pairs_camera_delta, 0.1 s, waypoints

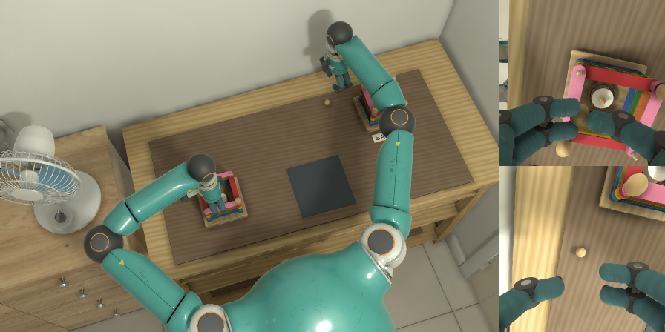R 266 -269 1697, 7 41 91, 51 77 -38, 30, tips 0 -24 129, 12 23 131, -12 23 131. L -102 102 1553, 7 42 91, -41 -81 41, 5, tips 0 12 129, 12 -9 130, -12 -10 130. Base. Camera 1585, -7 -42 -91

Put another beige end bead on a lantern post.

R: position x=-4 y=+29 z=+62 rotation rx=-0.1 ry=+0.0 rz=+0.0 grip=-1 thumb thumb_x=+0 thumb_y=+0 thumb_z=+0 index index_x=+0 index_y=+0 index_z=+0 middle middle_x=+0 middle_y=+0 middle_z=+0 | L: position x=+0 y=+0 z=+0 grip=-5 thumb thumb_x=+0 thumb_y=-4 thumb_z=-2 index index_x=+0 index_y=+2 index_z=-1 middle middle_x=+0 middle_y=+4 middle_z=-1 | base forward=+0 left=+0 turn_left=+0.0
